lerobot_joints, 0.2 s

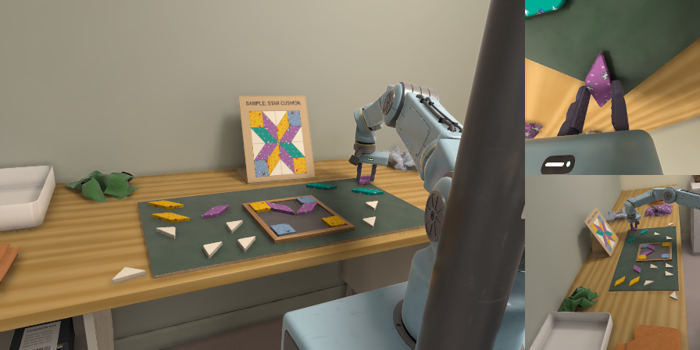R joints 30 73 12 39 -35 75 0, 713 -332 30, 8 -6 -100, 68 74 1, 32. Torso joints 434. Base. Camera -214 424 405, 87 -37 -32, -38 -92 4
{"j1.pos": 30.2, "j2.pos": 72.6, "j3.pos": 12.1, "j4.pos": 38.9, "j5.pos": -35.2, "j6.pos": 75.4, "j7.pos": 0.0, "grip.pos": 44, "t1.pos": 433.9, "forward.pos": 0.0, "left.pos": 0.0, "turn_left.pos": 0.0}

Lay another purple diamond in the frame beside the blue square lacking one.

{"j1.pos": 30.2, "j2.pos": 70.5, "j3.pos": 12.0, "j4.pos": 40.3, "j5.pos": -35.1, "j6.pos": 76.3, "j7.pos": -0.1, "grip.pos": 40, "t1.pos": 434.0, "forward.pos": 0.0, "left.pos": 0.1, "turn_left.pos": 0.0}
